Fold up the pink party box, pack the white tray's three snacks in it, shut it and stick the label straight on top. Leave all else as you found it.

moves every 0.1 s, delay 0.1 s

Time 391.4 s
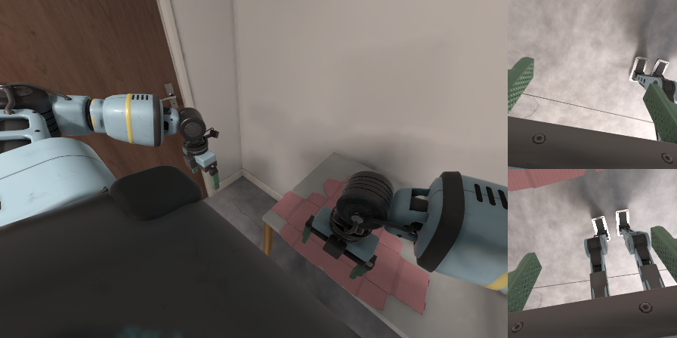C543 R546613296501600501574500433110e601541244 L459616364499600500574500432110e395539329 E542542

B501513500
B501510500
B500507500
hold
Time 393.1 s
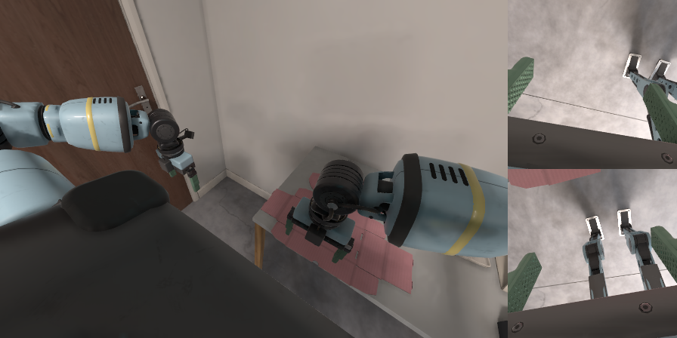C544 R534613303501600501585500447110e597541262 L436616355499600500585500447110e379538309 E531544

E360515
E369514
E390511
E423508
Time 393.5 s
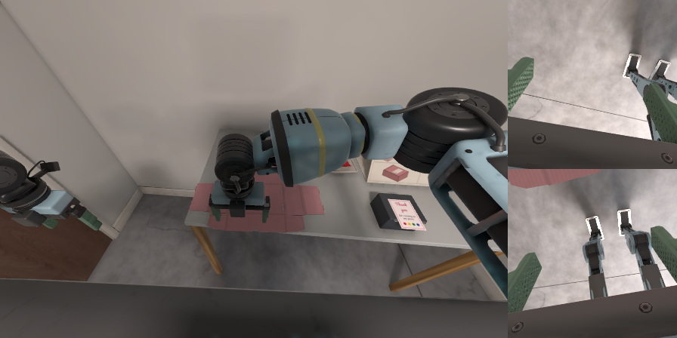C548 R483611309500600501600500509110e558539314 L374614291500600500600500508110e356537220 E495548

hold
hold
hold
hold
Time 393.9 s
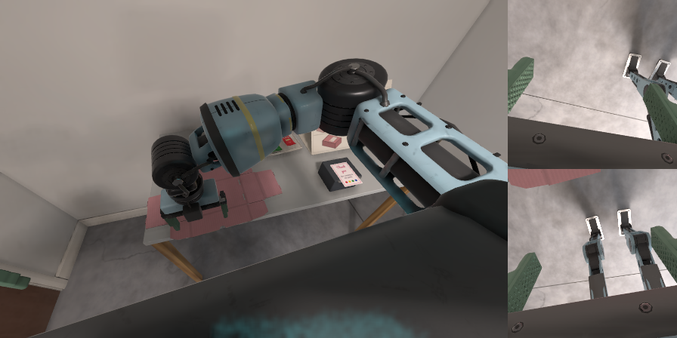C549 R468611304500600501596500528110e541539324 L365614265500600499596500528110e361537191 E483549

hold
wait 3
R500501498499501500500
R499502496498503501500
R498503492496505502500e501501501
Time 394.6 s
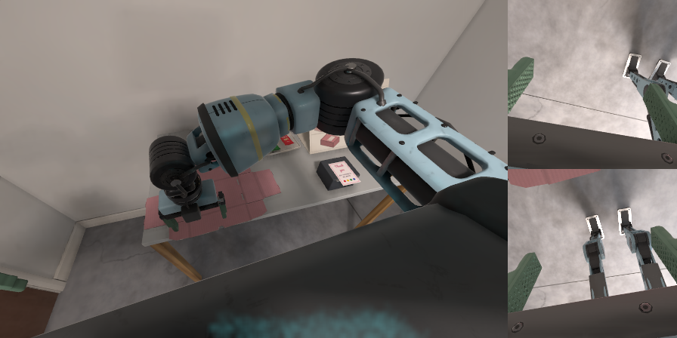C549 R467611303500600500596500528110e540539324 L365614264500600499596500528110e361537191 E483549

R497504489494507503500e502501501
R497505486492509503500e503503501
R496505482491511503500e503504501
R495506478489514503500e503506501
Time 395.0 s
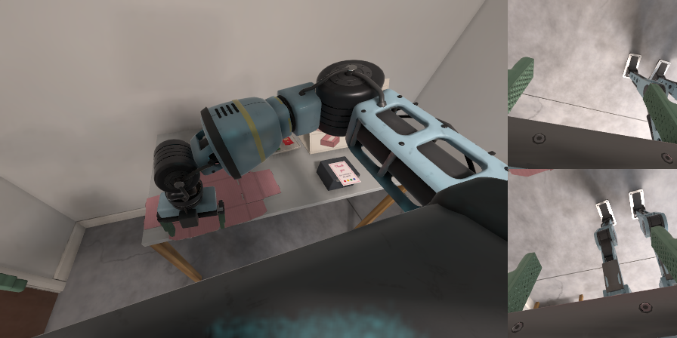C549 R466613298495599491598507516110e541540324 L365614264500600500596500528110e361536191 E483549

R494505476486516504500e505507501
R493503475484519504500e506507502
R492503472483521503500e505508502
R491502470481523501500e505509502
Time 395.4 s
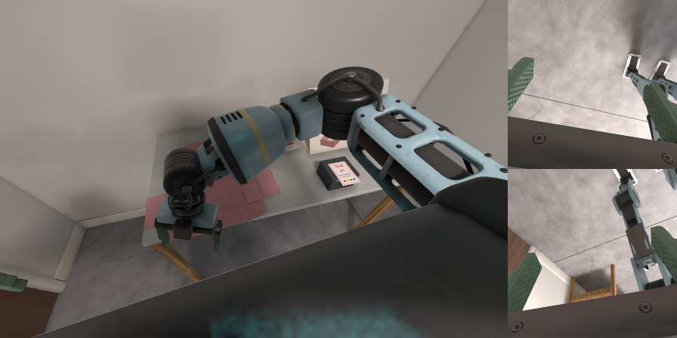C549 R463615286483594471598513484110e543544325 L365614264500600499596500528110e361536191 E483549

R490497470478525500500e506509501
R489496471476527499500e508510501
R488494471474529498500e508511502
R488492473472531496500e508511502
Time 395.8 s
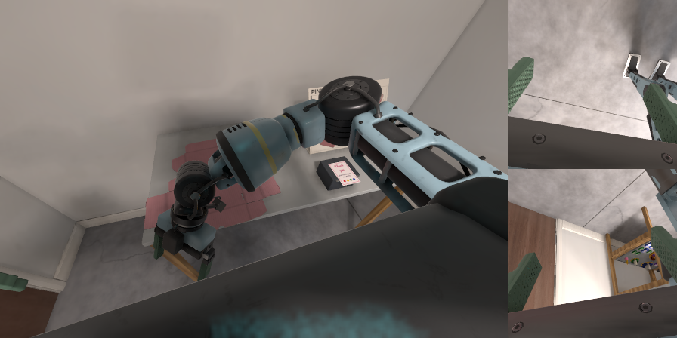C549 R458614275470582452586502449110e545547326 L364614264500600500596500528110e361537191 E483549

R487489476470532494500e509512502
R485487481468533492500e509512501
R485487485466534490500
R485486491464535489500
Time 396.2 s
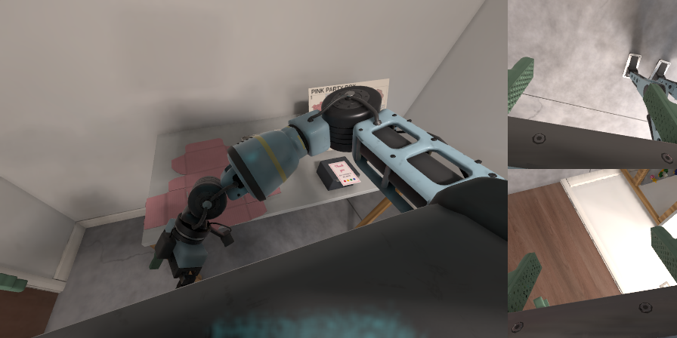C549 R452609265449560439552464422110e548551326 L365614264500600499596500528110e361536191 E483549

R485488497463535488500
R486490503461535486500
R487492509460535486500
R489496515459536485500
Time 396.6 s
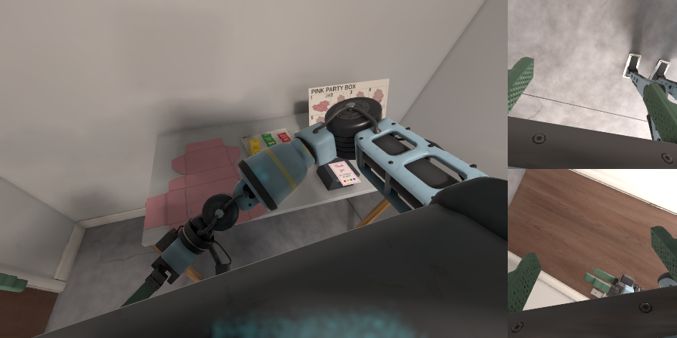C549 R446604264426538444502418443110e552557326 L365614264500600499596500528110e361536191 E483549

R492501520458536485500e510514499
R496506525458535486500e511514498
R501512528458535487500e511514498
R505516529459536487500e510512498
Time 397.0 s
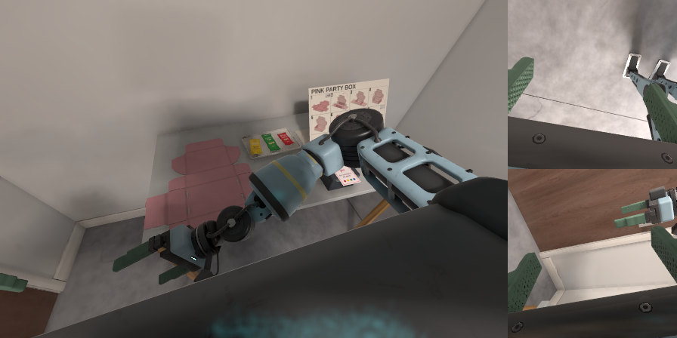C549 R444605274409527468469406510110e556562325 L365614264500600500596500528110e361537191 E483549

R511522530460536487500e510512498
R516525530462536488500e510511497
R521529529464536490500e510511497
R526532527466536491500e509511497
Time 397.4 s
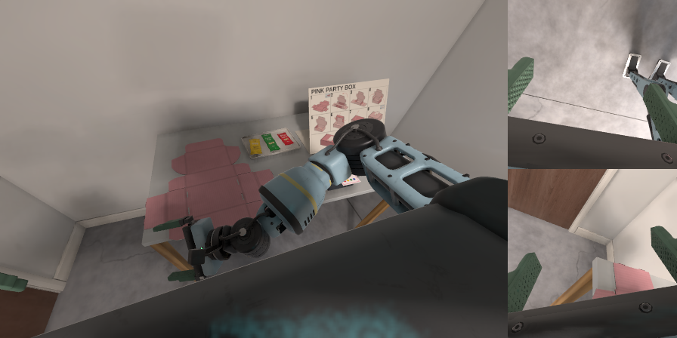C549 R449615286406534502478438575110e561568324 L365614264500600500596500528110e361537191 E483549

R531533524469536491500e509511497
R536533521472535492500e509510497
R539531518475534493500e508508497
R540530514478534493500e507509497
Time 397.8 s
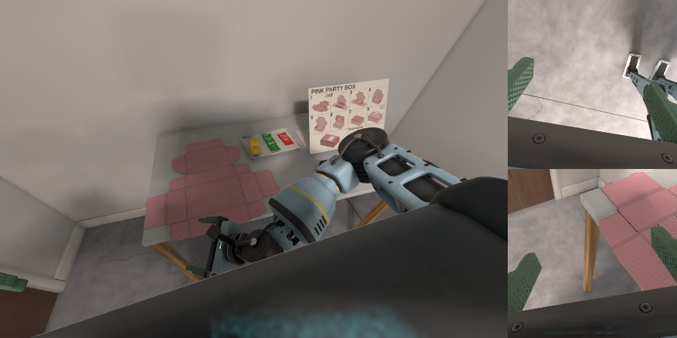C549 R463629296419552529521479595110e565572323 L364614264500600499596500528110e361537191 E483549

R541528511481532493500e506508497
R543526508483531494500e507507497
R542522505486529494500e507507497
R541519503489527494500e506507497
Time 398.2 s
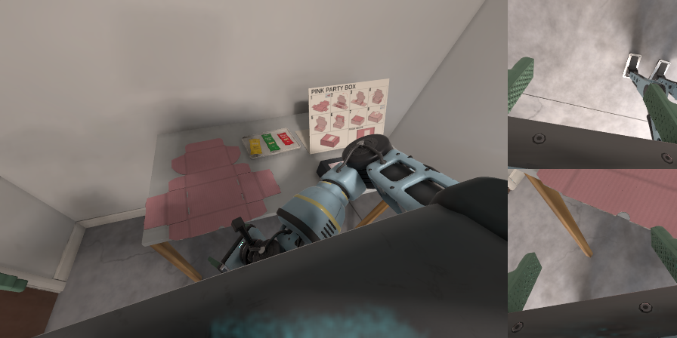C549 R481641301443569545562501578110e569576321 L365614264500600499596500528110e361537191 E483549

R539516501492524495500e505506497
R536513500494522495500e504505497
R532510499495519495500e504504498
R528509498496517496500e504504498
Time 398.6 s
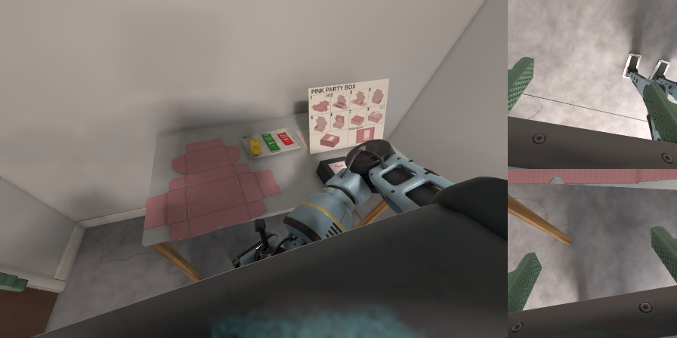C549 R498647301465578552586503552110e571579320 L364614264500600500596500528110e361537191 E483549

R525506498497514497500e503504498
R521504498498511497500e503503499
R516503499499509497500e502503499
R511501500500507498500e501501499
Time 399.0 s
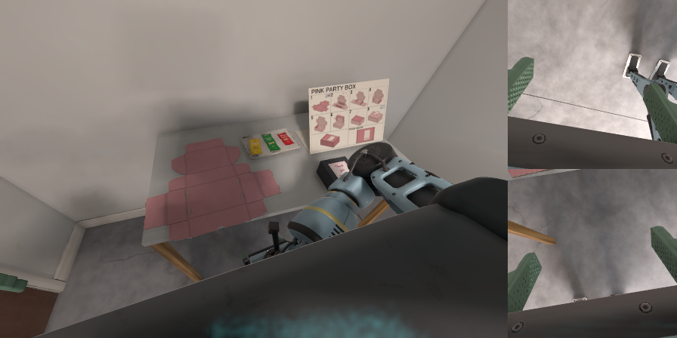C549 R508650300479582554594501534110e573580319 L365614264500600499596500528110e361536191 E483549

R506501500500504499500e500500499
R503501499
hold
hold
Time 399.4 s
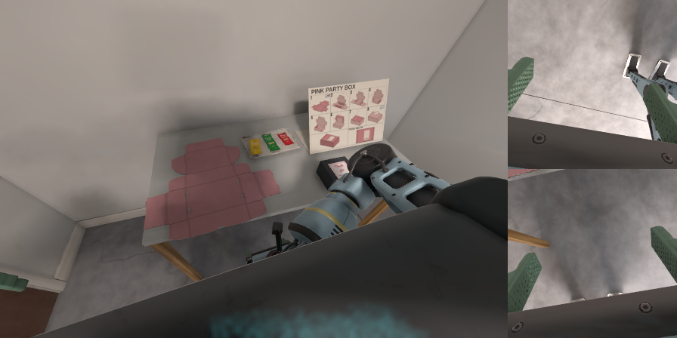C549 R510650300483582555596500529110e573581319 L364614264500600499596500528110e361537191 E483549

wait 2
L501502501
L502505502501498499500
L504508504502496497500
L506511506503495496500
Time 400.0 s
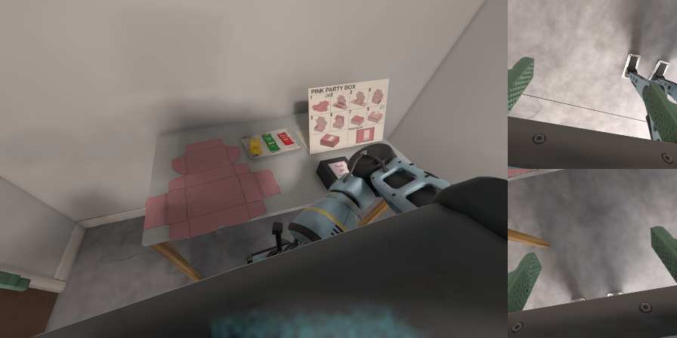C549 R510650300483582555596500529110e573581319 L365615265500600500596500529110e361538191 E483549

L509515509504494495500
L512519512505494494500
L517522517505493493500e501533503
L522523521506492492500e501535507
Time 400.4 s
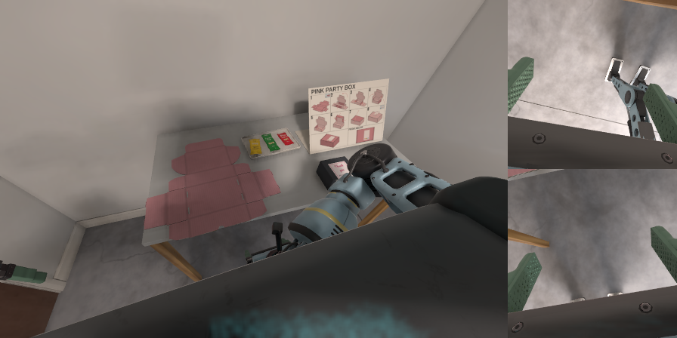C549 R510650300483582555596500529110e573581319 L369621268507600506593491537110e361546191 E483549

L528524526506493491500e501533512
L533523531506493491500e503535517
L540525535506494490500e505539523
L546520540506495490500e506535527
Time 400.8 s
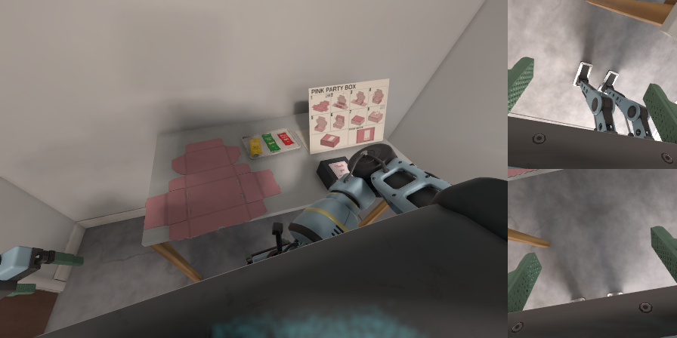C549 R511650299483582555596500529110e573581319 L380632278519597515586476546110e361562196 E483549

L553519542505497490500e508536534
L559512546506498490500e511533539
L564508547506500491500e513528544
L566503546505502492500e515522549
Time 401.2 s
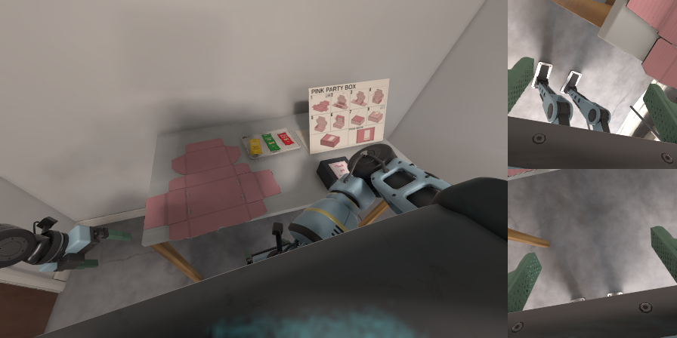C549 R510650300483582555596500529110e573581319 L402640296532591524578460548110e365577210 E483549

L565501542503503494500e518517553
L556499539500505498500e519509554
L544499534497507503500e520501555
L529500528495508507500e520494552
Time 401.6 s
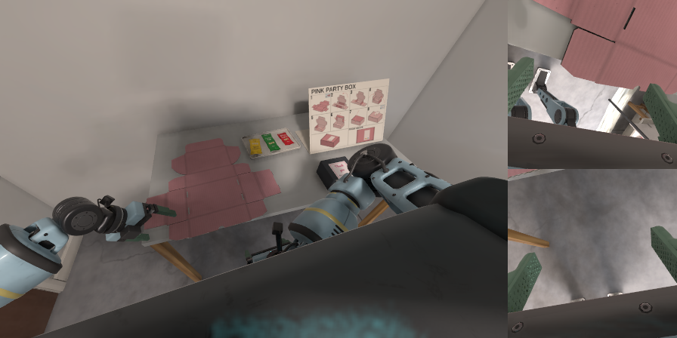C549 R510650300483582555596500529110e573581319 L429641315541587526576452543110e373584233 E483549

L517499525494508510500e520488548
L509496523493507512500e521483545
L505493521493506513500e521481541
L502490520494506513500e520479537
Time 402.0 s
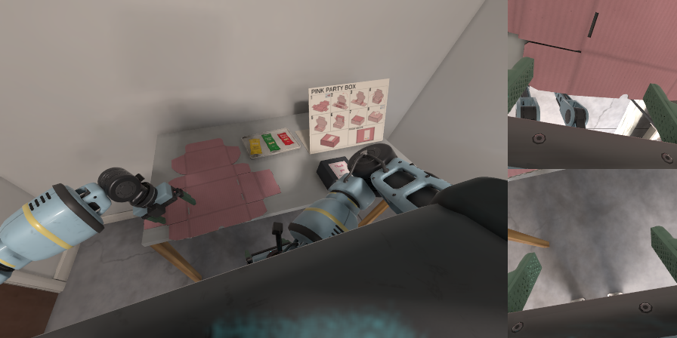C549 R510650300483582555596500529110e573581319 L439640326531594513586466537110e382580254 E483549

L500489518495505513500e519479532
R500500500 L498487516496504512500e518478527
L497486514497503511500e517479523
L496487512497503510500e515483518
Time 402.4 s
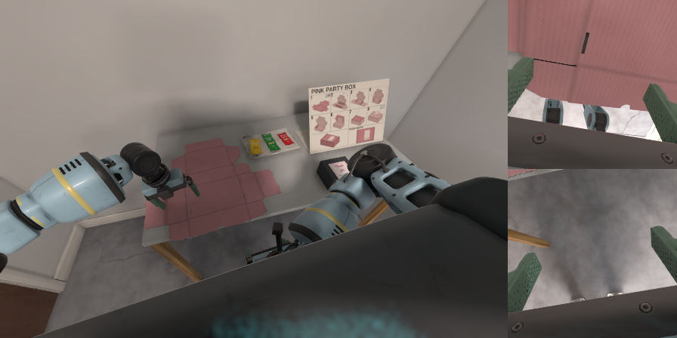C549 R510650300483582555596500529110e573581319 L439635334514599504594486532110e391571268 E483549

L497489510498502508500e512486515
L498490508499501506500
L498493505499500504500
L499496502
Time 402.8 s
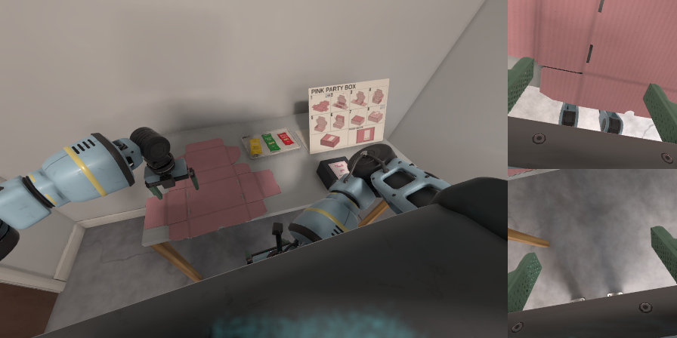C549 R510650299483582555596500529110e573581319 L438630339502600500596498530110e396564274 E483549

L499499500500500501500
L500500500
hold
hold
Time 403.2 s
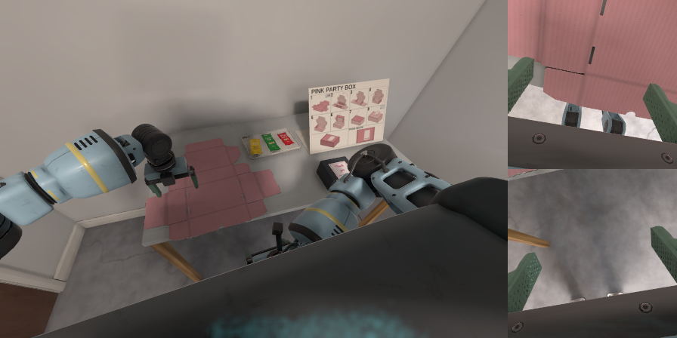C549 R510650300483582555596500529110e573581319 L438629339500600500596500529110e397564275 E483549

R488510491503500501460 L510513511
R477521481506500502460 L520526522500501500493
R473527478510500503460e459536480 L524534525
R475524482513500504460e461531478 L522533524501500500480
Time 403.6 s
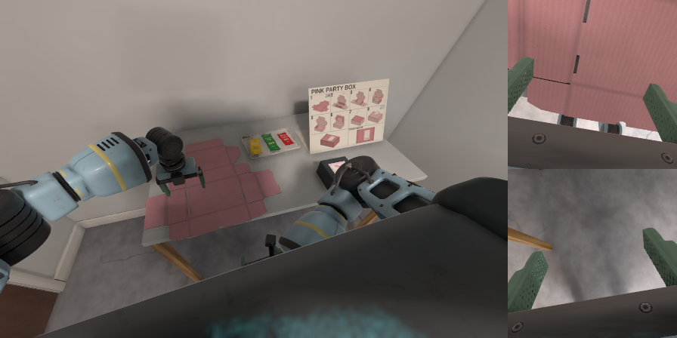C549 R504656295482578560596500529088e567587316 L443637345500600499596500529104e404567279 E483549

R484515489509499503460 L519534521501500500500
R495506495503499502460 L517535518
R500500500500500501460 L512523513
R501500500499500500462 L506510506
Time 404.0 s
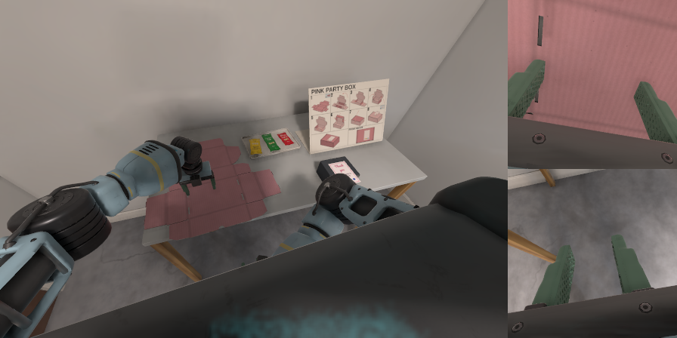C549 R499662291479571568596501529024e556596310 L451652354500600499596500529090e427575284 E483549

hold
hold
L500501499
R500500500 L501509497
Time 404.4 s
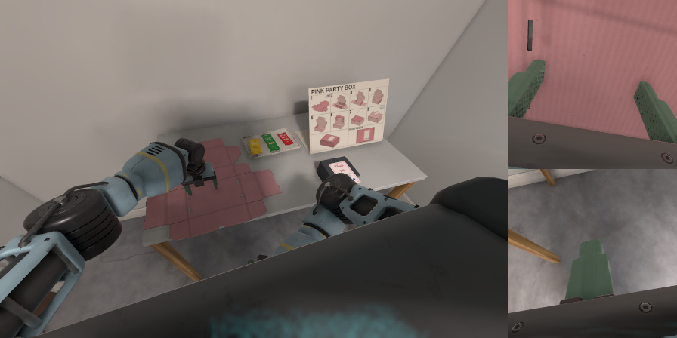C549 R499662291479571567596500529000e557596310 L452652354500600500596500529090e428575285 E483549

L502518493
L501518494
L500512497
L501507500
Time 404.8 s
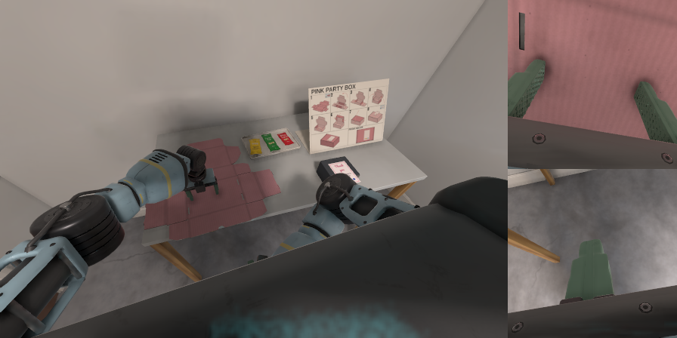C549 R499662291479571567596500529000e556596310 L452658352500600500596500529090e428578283 E483549

L501508500
L500511500
L500513500
L501515496
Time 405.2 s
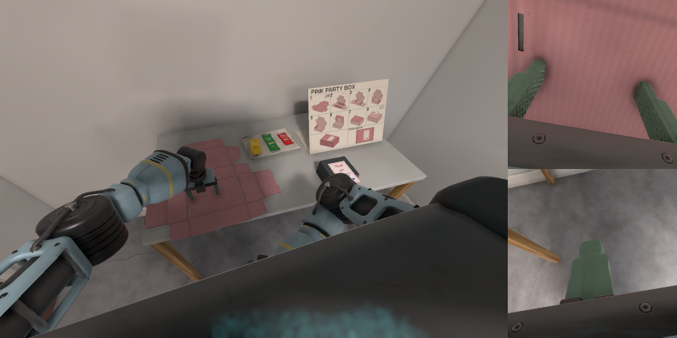C549 R498662292479571567596500529000e556596311 L452659353501600500596499529090e429578284 E483549

L503515492
L506515482499501500500
L510516470499502500500
L512516463
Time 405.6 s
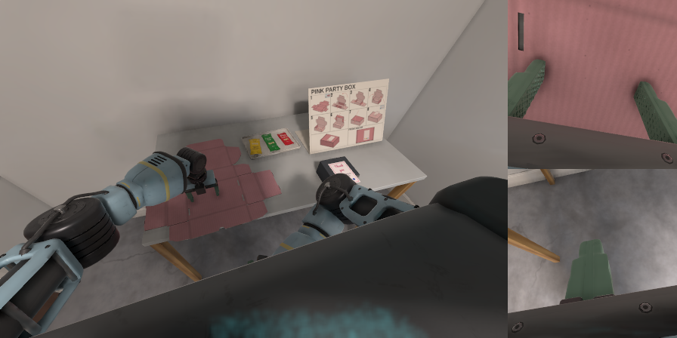C549 R499662291479571567596500529000e556596310 L453658348500600502596500528090e422579282 E483549

L512517461498502499500
L511516463497502499500
L511516461497502499500
L511516461497502499500
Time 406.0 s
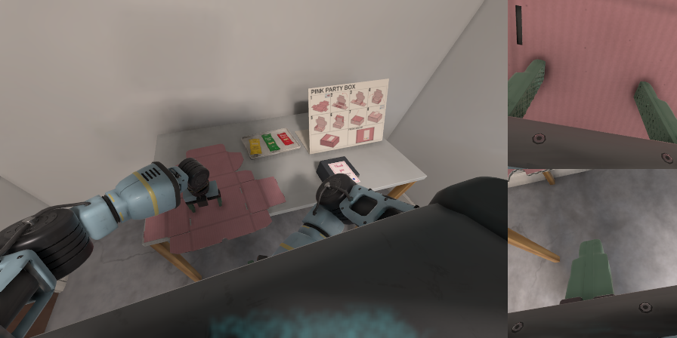C549 R499662291479571567596500529000e556596310 L457658338500600502597500526090e413581278 E483549

R500500501 L499500501500500500500
hold
hold
hold
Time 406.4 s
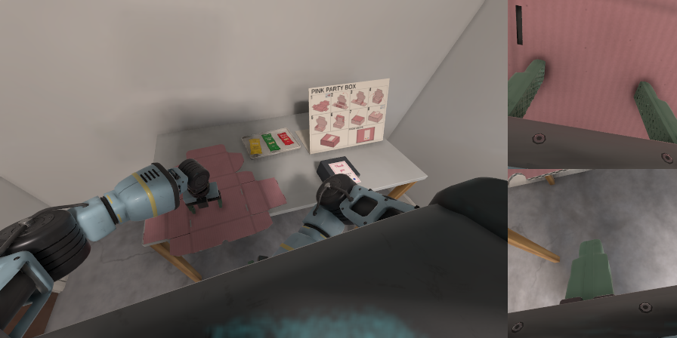C549 R499662291479571567596500529000e556596310 L457658338500600502597500526090e413581277 E483549

hold
R500501499 L501501500
L501504500
L501507499
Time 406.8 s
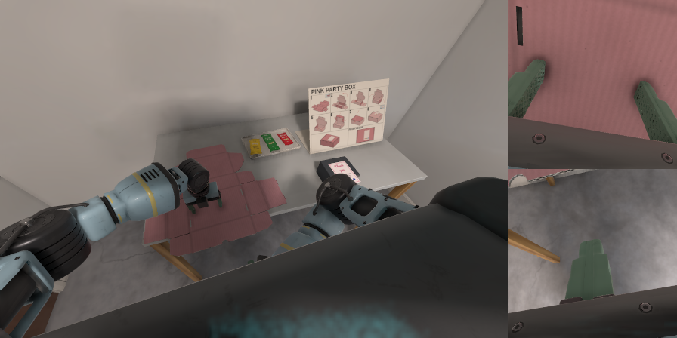C549 R499662291479571567596500529000e556596310 L457658338500600502597500526090e413581278 E483549

L502510495
L504513488
L507515477499502500500
L510516467498504499500
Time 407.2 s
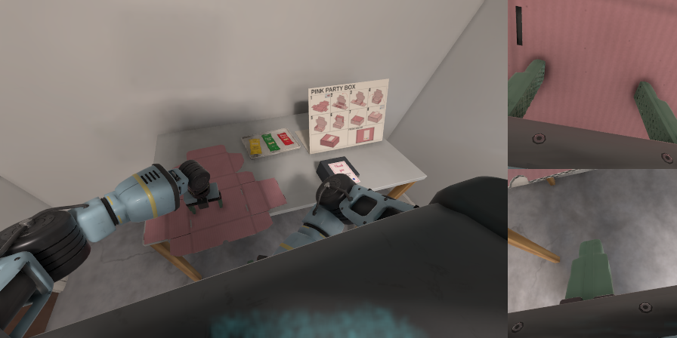C549 R498662291479571567596500529000e556596310 L457658337499600504597500525090e413581277 E483549

L511517462498505499500
L499500501500500500500
hold
hold
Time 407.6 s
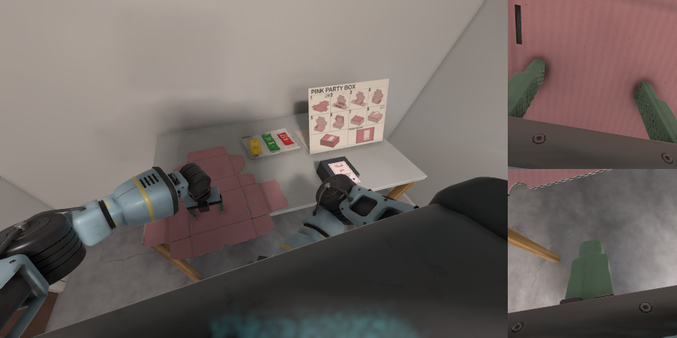C549 R499662291479571567596500529000e556596309 L458658335499600504597500524090e411581276 E483549

hold
hold
L501502500499499500500
L500506500497497499500
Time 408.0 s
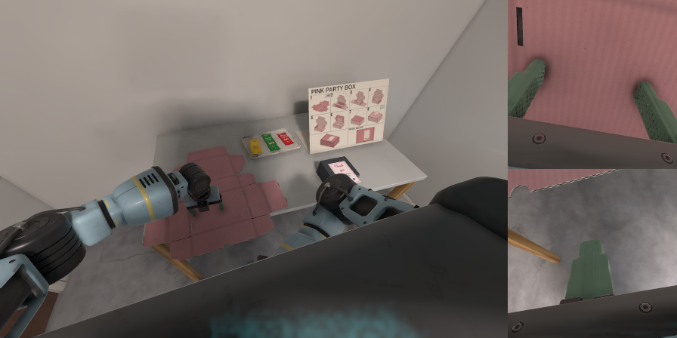C549 R499662291479571567596500529000e556596310 L458658335499600504597500525090e411581276 E483549

L500509500496496499500
L500511499497497499500
L500512498
L501511495
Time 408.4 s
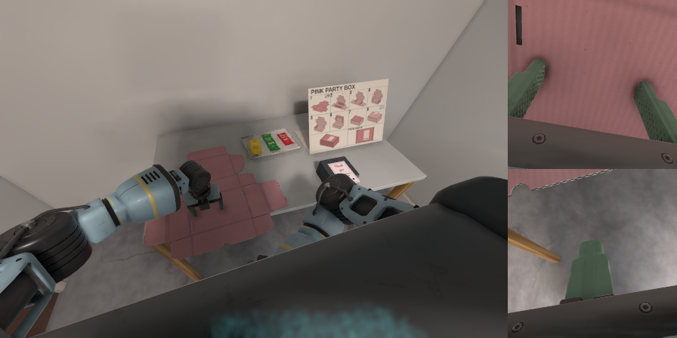C549 R498662291479571567596500529000e556596310 L458659336500600500596500528090e413582278 E483549

L502511491
L505511483499501500500
L507511476499503500500
L507511473499504500500
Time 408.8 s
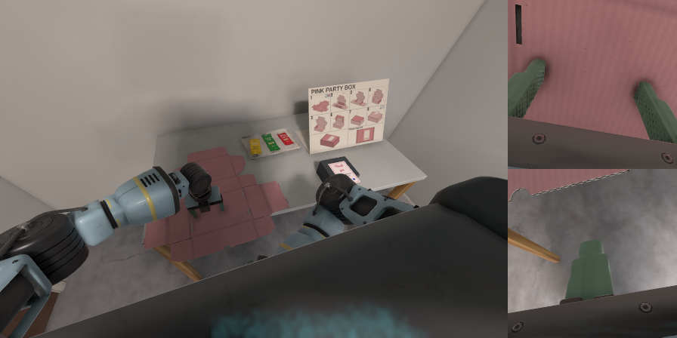C549 R499662291479571567596500529000e556597310 L460658331500600501597500526090e411582276 E483549

L506511477498503499500
L504511485498502499500
L501511492
L499512497
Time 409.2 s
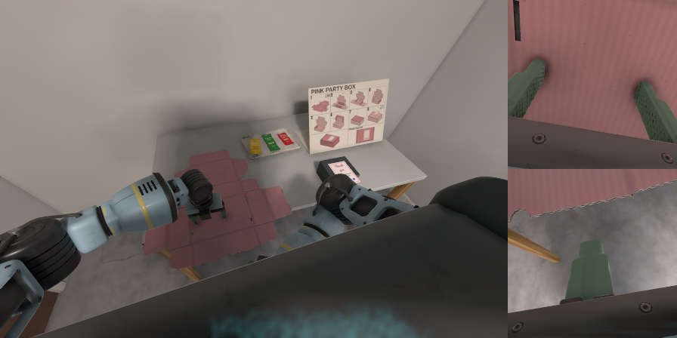C549 R499662291479571567596500529000e556597310 L461658327500600501597500523090e409583274 E483549

L499511498
L499511499
hold
hold
